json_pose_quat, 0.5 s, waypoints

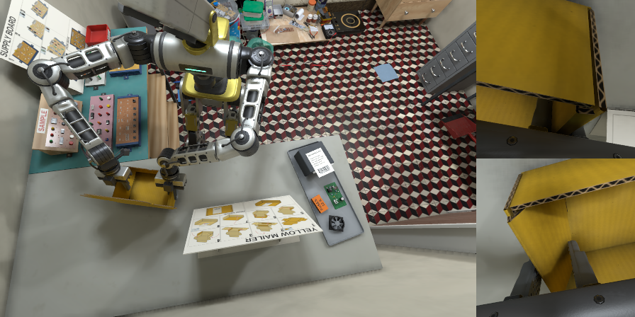R 521 -267 47, 36 1 -93, -1 100 0, 33. L 526 -56 25, 53 1 -85, -2 100 0, 9. Base. Camera 626 207 935, -32 -2 -95, -14 99 3
{"right": {"position": [0.521, -0.267, 0.047], "rotation": [0.181, -0.006, 0.983, 0.002], "gripper": 0.033}, "left": {"position": [0.526, -0.056, 0.025], "rotation": [0.276, -0.010, 0.961, 0.001], "gripper": 0.009}, "base": [0.000, 0.000, 0.000]}

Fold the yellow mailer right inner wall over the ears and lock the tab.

{"right": {"position": [0.528, -0.277, 0.035], "rotation": [0.275, -0.006, 0.961, 0.003], "gripper": 0.023}, "left": {"position": [0.526, -0.056, 0.019], "rotation": [0.276, -0.010, 0.961, 0.002], "gripper": 0.008}}
